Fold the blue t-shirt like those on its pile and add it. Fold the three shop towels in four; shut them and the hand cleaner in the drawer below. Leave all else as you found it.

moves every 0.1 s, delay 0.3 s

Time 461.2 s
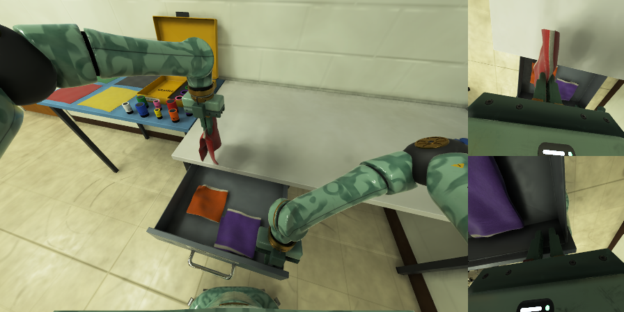C549 R526643266492596474596500473013e594558295 L479588351500600500596500472004e428519301 E500549

hold
R500500499
hold
hold
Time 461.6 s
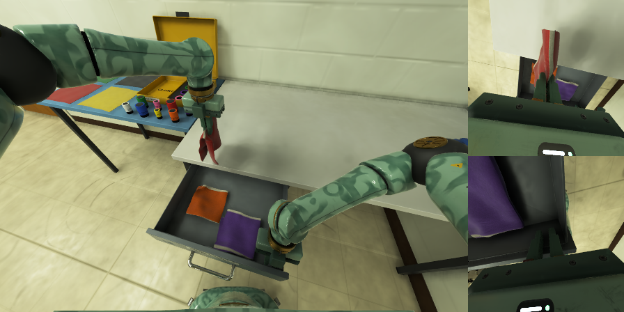C548 R527642266493596475596500473013e594558295 L479588351500600500596500472004e428519302 E500549

hold
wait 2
R501493502 L501499498
R502485505 L502499497
R502476509 L504499496
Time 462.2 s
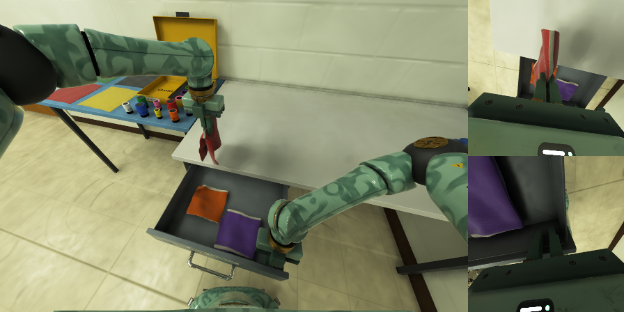C549 R526642266493596474596500473013e594558295 L479588351500600500596500472004e428519301 E500549

R503470512501500499505 L505499495
R508469514503500499500 L508499492
R514472515504500499512 L510500488
R519475516504499499500 L514500484
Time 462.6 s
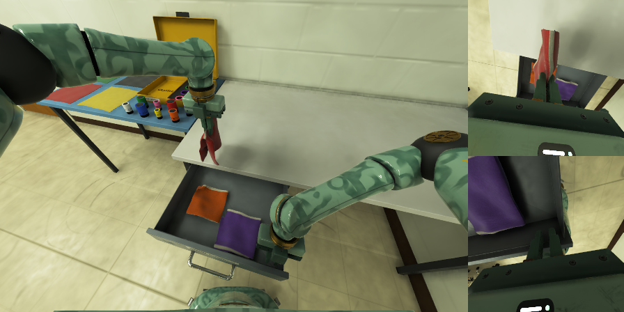C549 R527635268492596474596500473013e596550296 L480588350500600500596500472004e428518301 E500549

R522477518505499498511 L516499482
R524478519506500498500 L516499481
R524479518506500498510 L516499481
R524479517505500498500 L516499482
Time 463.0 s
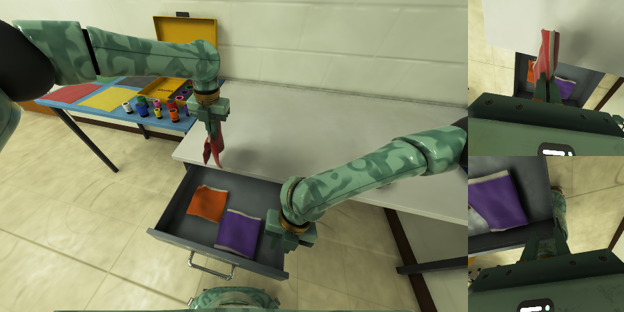C548 R533624275494598480596500473040e604539292 L485588345500600500596500472004e429516301 E500549

R525480517505500498507 L517499482
R529485517504500498500 L518500483499500499500
R532490514503500498507 L519500484
R533492514 L519501485500500499500
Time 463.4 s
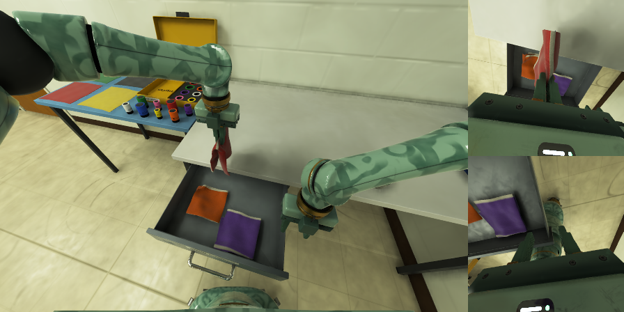C549 R544615283496599488596501473057e614532283 L491588337500600500596500472004e432514301 E500549

R533491513502500499507 L519500485500500499500
R534492514503500499500 L519500484500500498500
R533492513503500499507 L519500484
R533492513502500499500 L519501485499500498500
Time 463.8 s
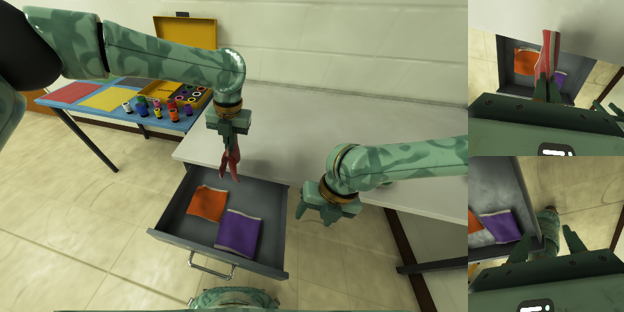C549 R557611289497600492596500473071e624530271 L499588331501600500596499473004e436513301 E500549

R534491514502500498507 L519501485
R533492514502500498500 L519501485
R533492513502500499505 L519500484500500499500
R533492513502500499500 L519501485500500498500e513497498
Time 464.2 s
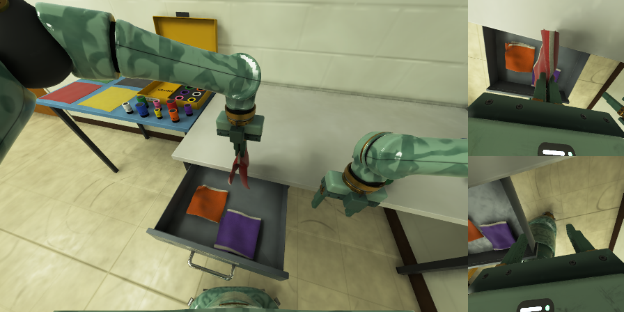C548 R571607295498600495596501473085e631532259 L507589325503600499596497473004e441513301 E500549

R533492514502500499500 L518502487e513498498
R533495516 L516504490e513501499
R533498516501501499504 L515507492500500499500e511504500
R532499516 L514508493499500498500e511505501
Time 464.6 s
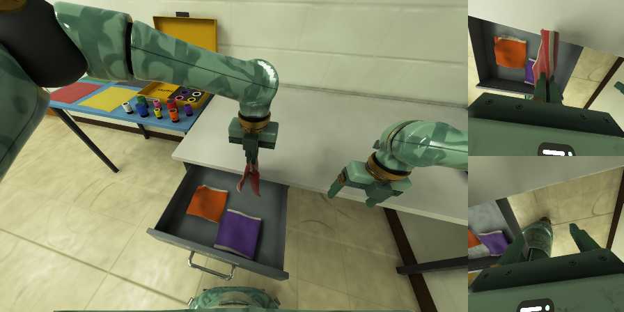C548 R585604300499600498596500473090e635534250 L515589319505600499596495473004e447512300 E500549

R532498516 L514509493e510507500
R532498516 L513508493500500498500
R533499516500500500504 L514509493
R533498516 L514508494500500498500
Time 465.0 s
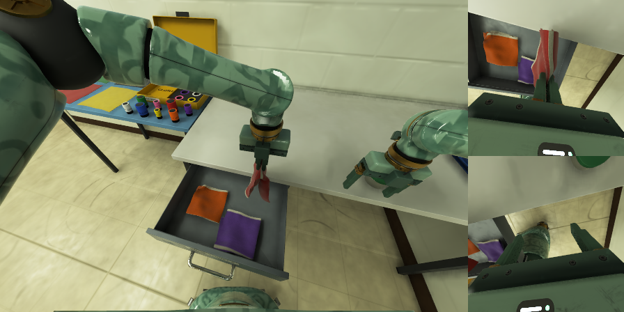C549 R598603307500600499596500473094e635535247 L521592315506600498596493473004e451514300 E500549

R533498516 L514509493
R532499516 L514508493
R531499516 L513510493500500498500
R524500512 L510518496
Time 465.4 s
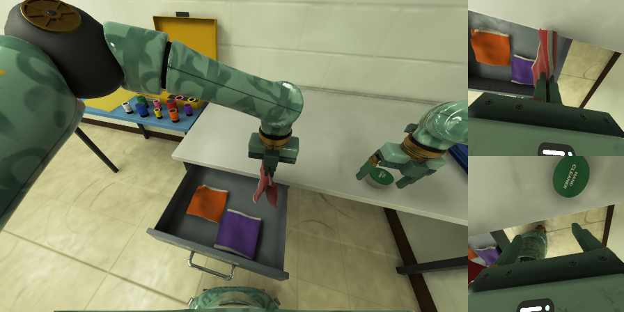C548 R612602314499600499596501473098e635535247 L527596313508600498596491473004e456517300 E500549

R516501509 L506527498499500498500
R510502508 L505532500499500498500
R509503507 L504535500500500497500
R509503507 L503537500
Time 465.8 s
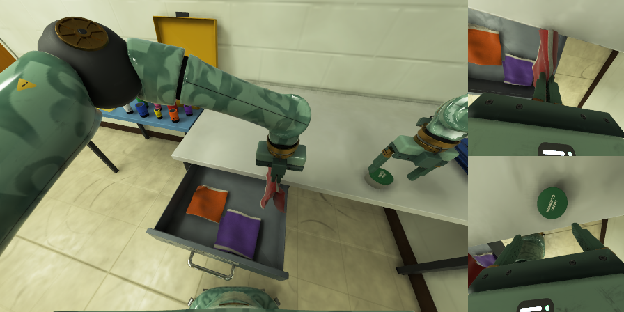C548 R624602320499600499596501473098e634535250 L532603310510599497596490473004e460522300 E500549

R508503506 L503535500500500498500
R506502505 L502528500500500498500
R504501503 L502520500
R502500502 L501510499
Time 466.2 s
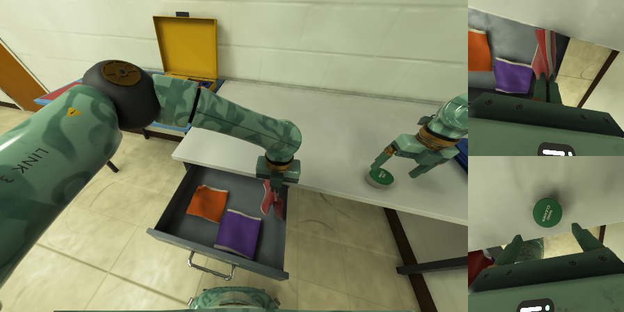C548 R627604323499600499596500473098e634535253 L534617310513599496595487473004e462533302 E500549

hold
hold
hold
hold
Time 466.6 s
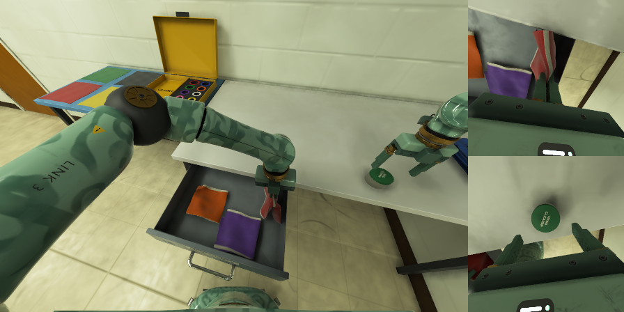C548 R629605324499600499596500473098e633535254 L534625310514599496595485473004e463537302 E500549

hold
hold
hold
hold
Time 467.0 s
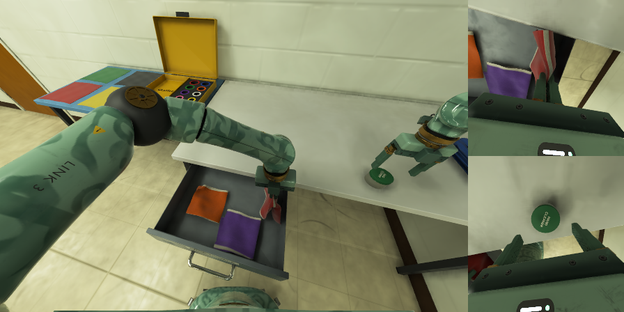C548 R629605324500600499596500473098e633535254 L534625310514599496595485473004e462537302 E500549

hold
hold
L499502501500500499500
L498505502499500498500
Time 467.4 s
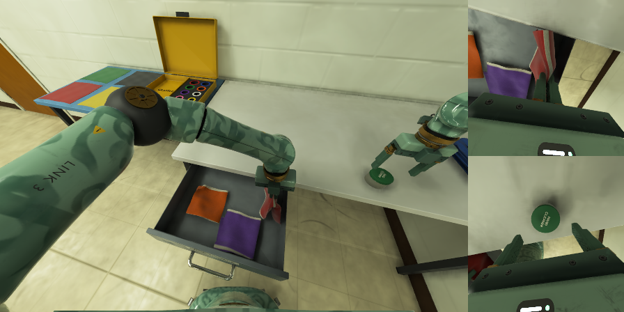C548 R629605324500600499596500473098e633535254 L534625310514599496595485473004e462537302 E500549

L497509503499500496500
L496511504499499495500
L493509505498499494500
L491506505498500494500
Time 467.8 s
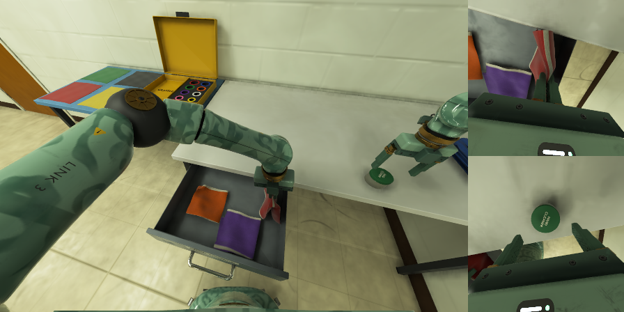C548 R629605324500600499596500473098e633535254 L534627311517598495595482473004e461539302 E500549

L488505505498500494500
L488505504499500494500
L488506504499500494500
L488507502498500495500
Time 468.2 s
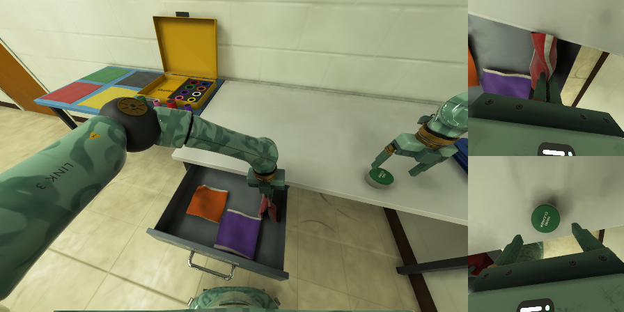C549 R629605324500600499596500473098e633535254 L530630313525597492593474474004e453544304 E500549

L488507503498500495500
L489506503499500495500
L489507502499500495500
L488507502499500495500
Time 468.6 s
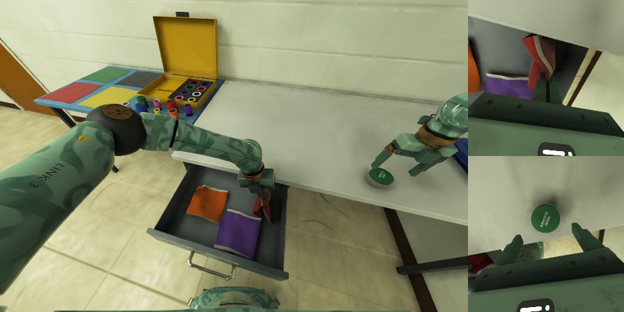C549 R629605324500600499596500473098e633535254 L525633315532594490591466475004e445548305 E500549

L488508503499500495500
L489508503499500495500
L490509502498500496500
L490509502498500496500
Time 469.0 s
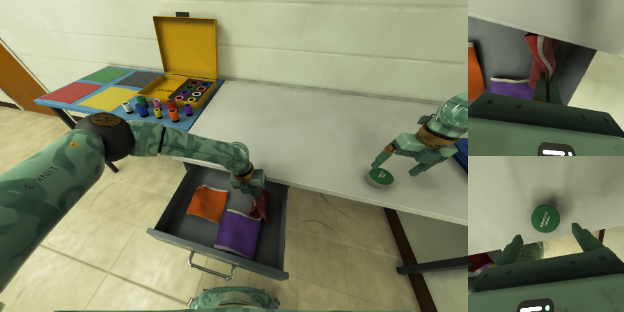C548 R629605324500600499596500473098e633535254 L521636316539591489588460475004e437552304 E500549

L489509502499500496500
L490509501499500496500
L492507501499500496500
L494505501
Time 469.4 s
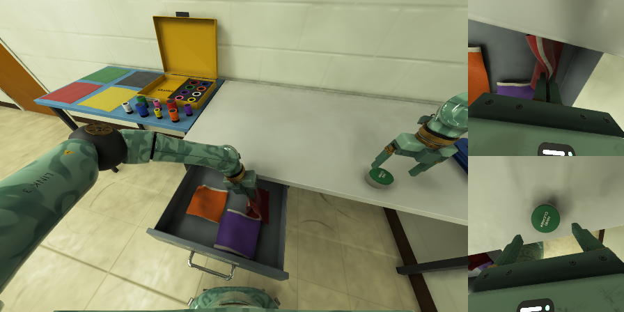C549 R629605324500600499596500473098e633535254 L517640317544589487585454476004e431557303 E500549

hold
L499500499500500499500
L500500499
hold
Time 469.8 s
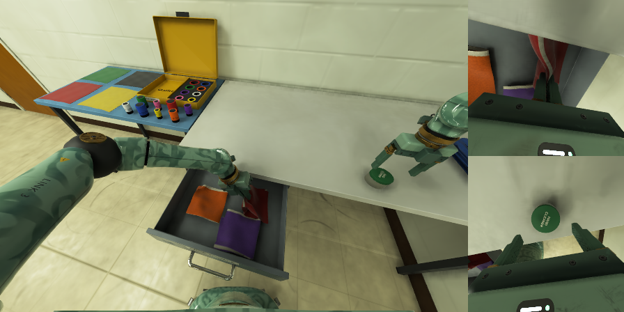C549 R629605324500600499596500473098e633535254 L514642318547587486584451476004e428561301 E500549

hold
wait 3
L498501500500500499500
L497503500
L496504501500500498500
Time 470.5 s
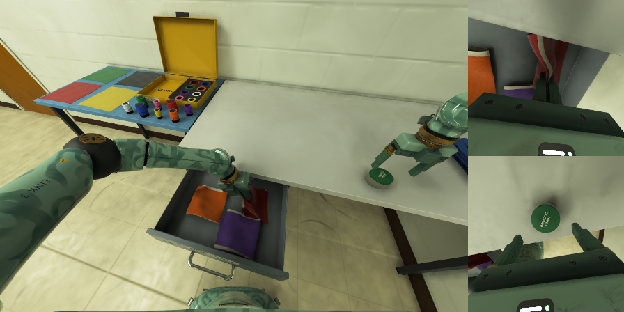C548 R629605324500600499596500473098e633535254 L514642318548587486583450476004e428561301 E500549

L496504501499500498500
L495504500499500498500
L496504500500500498500
L497503501500500498500
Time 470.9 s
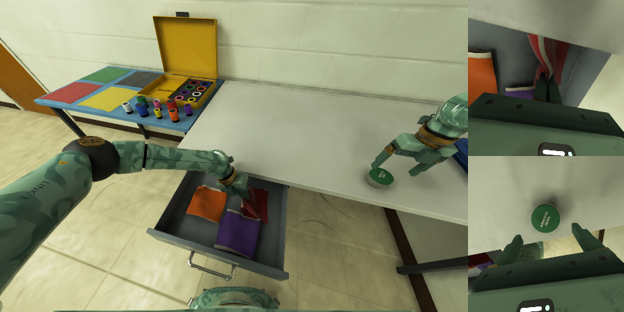C548 R629605324500600499596500473098e633535254 L513644318550585486582448477004e426563300 E500549

L497504501500500498500
L496504500500500498500
L496504500499499498500
L497504500499500498500
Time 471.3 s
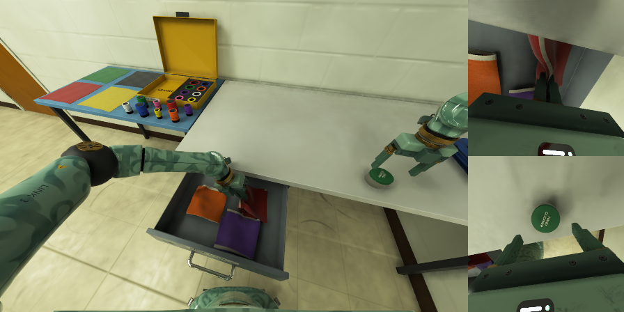C548 R629605324500600499596500473098e633535254 L511646319552584485581446477004e424566299 E500549

L497504500500500498500
L496504501
L496504501500500499500
L497505500499500498500
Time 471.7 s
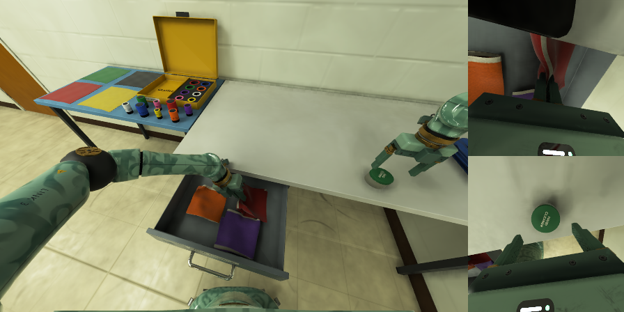C549 R629605324500600499596500473098e633535254 L510648319554582485579443477004e423568298 E500549

L497505500
L497504501
L497504500500500499500
L497504500500500498500
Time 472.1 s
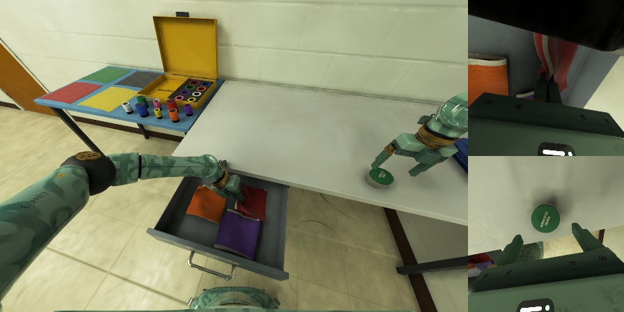C549 R629605324500600499596500473098e633535254 L509650319556581484578442478004e422570297 E500549

L498503500
hold
hold
L502498499500500500510
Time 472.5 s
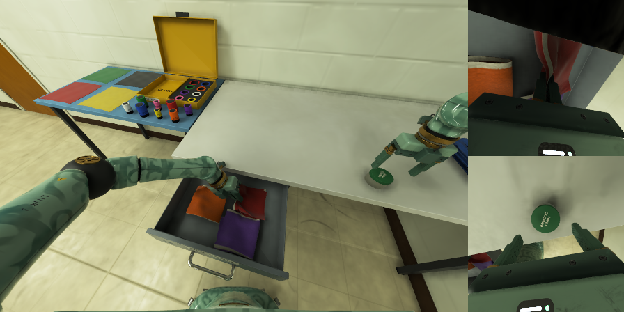C548 R629605324500600499596500473098e633535254 L508651320557580484577440478004e421572295 E500549

L504496499500500500522
L505495498
L505496498
L503497499
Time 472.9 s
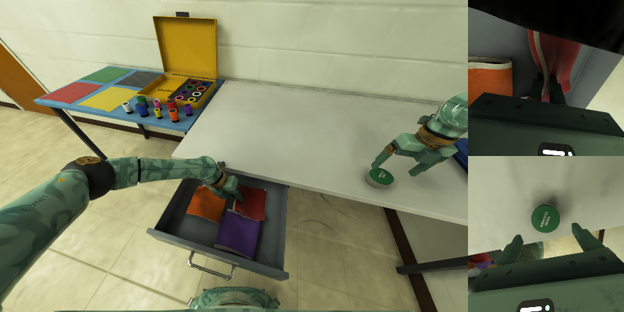C549 R629605324500600499596500473098e633535254 L508651320557580484577440478026e421572296 E500549

hold
hold
hold
L496493500
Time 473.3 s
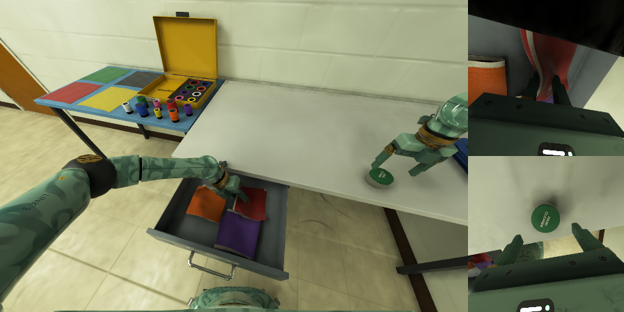C549 R629605324500600499596500473098e633535254 L510650319557580484577440478026e422571296 E500549

L492487501
L486479502e485482503
L482474501
L477473500501500501500
L474477498502500501500
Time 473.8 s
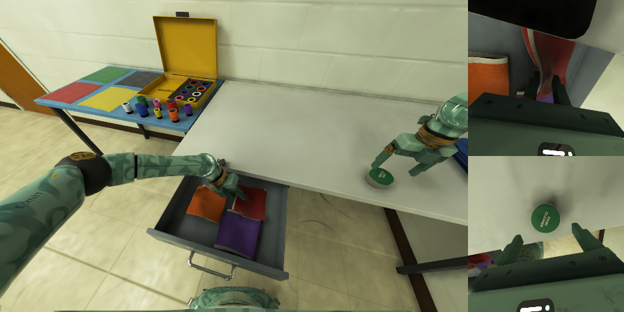C549 R629605324500600499596500473098e633535254 L507645320557580484577440478026e418568297 E500549

L472479498503500501500
L470480497503500502500
L471480497503501502500
L471480497503501502500
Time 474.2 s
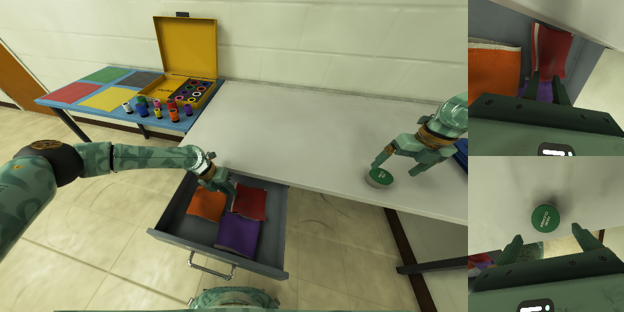C549 R629605324500600499596500473098e633535254 L496635320556582487578442476026e407559295 E500549

L471481497503500502500
L471481497503500502500
L476484497503500501500
L483488497502500501500
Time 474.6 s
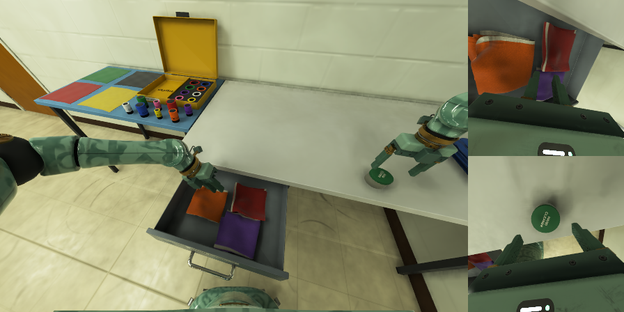C549 R629605324500600499596500473098e633535254 L484627319554584491580446474026e396552291 E500549

L491494499
hold
hold
hold
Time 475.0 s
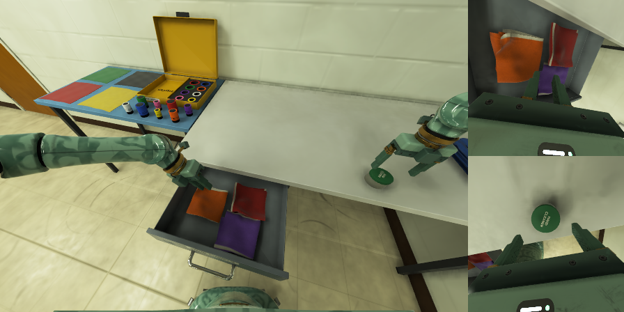C548 R629605324500600499596500473098e633535254 L476622318553585494581448472026e389548287 E500549

R500501500 L491498498
R500503501 L480497496501500501500
R500505501 L468495494502500502500e480491482
R500507502500500499500 L461494492503500503500
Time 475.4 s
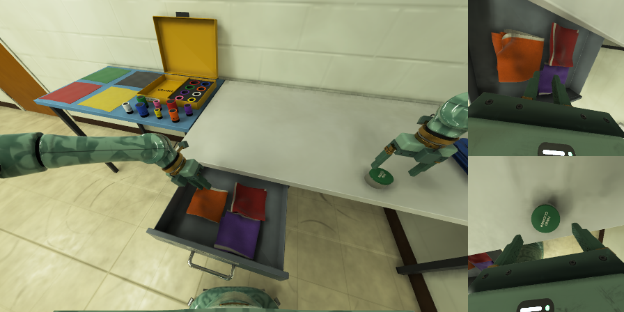C549 R629605324500600499596500473098e633535254 L475622318553585494581448472026e388548286 E500549

R501508502 L457493492503500503500
R501508502 L456494492502500503500
R500508503501500500500 L455493492502500503500
R500508503 L456494492502500503500
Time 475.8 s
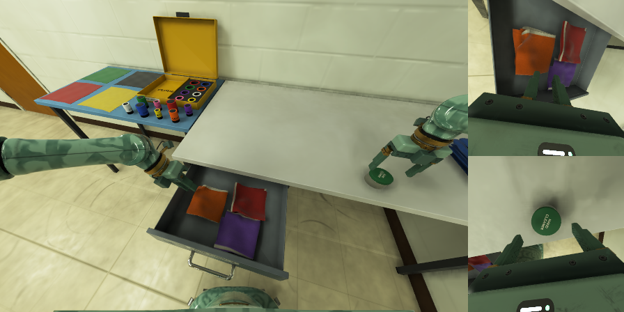C548 R629608326500600499596499473098e632536256 L460620315550587497582452470026e379545276 E500549

R501509502 L457495490502500503500
R501510502 L458498487503499504500
R500512501 L459501483503499504500
R500512500e498499505 L459503480503499504500
